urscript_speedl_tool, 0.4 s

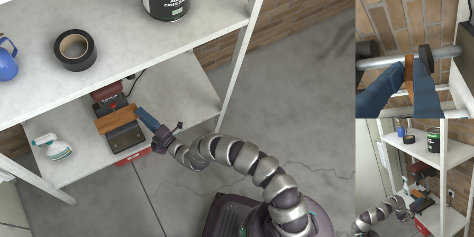R -165 1660 626, -72 1 70, 1 100 0, 18. Camera 2319, 1 94 34, 100 -1 0

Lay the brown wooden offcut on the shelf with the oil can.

speedl(in_tool([0.001, -0.003, -0.002, 0.01, 0.00, 0.01]), a=5)
rq_move(255)
